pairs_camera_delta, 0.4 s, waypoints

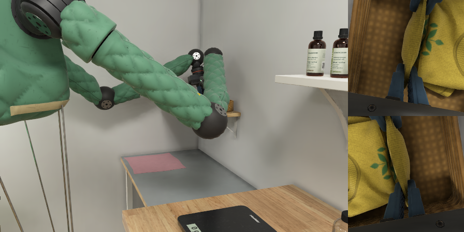R 180 -74 1475, 2 90 44, 94 -17 29, 8. L 147 -91 1571, 18 98 -2, -94 17 -29, 8. Base. Camera 1360, 0 -98 -18

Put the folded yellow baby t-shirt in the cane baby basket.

R: position x=+18 y=+8 z=+7 rotation rx=-1.2 ry=-0.6 rz=+3.4 grip=-2 | L: position x=+18 y=+7 z=+8 rotation rx=-0.9 ry=-1.1 rz=+3.1 grip=-2 | base forward=+0 left=+0 turn_left=+0.0
